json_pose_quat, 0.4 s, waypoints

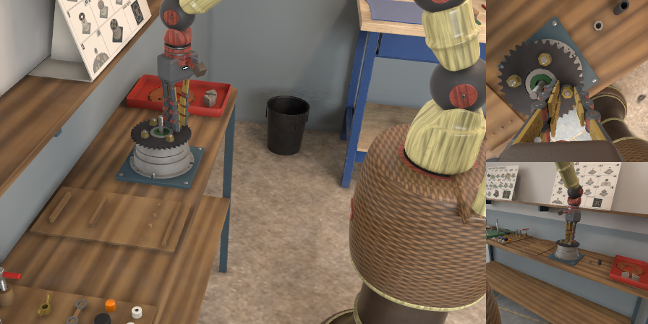R 654 -43 123, 1 0 -100, -58 -82 0, 24. Base. Camera 373 1166 800, 7 -84 -54, -99 -12 6
{"arm": {"position": [0.654, -0.043, 0.123], "rotation": [0.001, -0.953, 0.302, -0.003], "gripper": 0.024}, "base": [0.000, 0.000, 0.000]}

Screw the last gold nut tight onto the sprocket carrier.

{"arm": {"position": [0.654, -0.043, 0.124], "rotation": [0.000, -0.989, -0.145, -0.001]}}
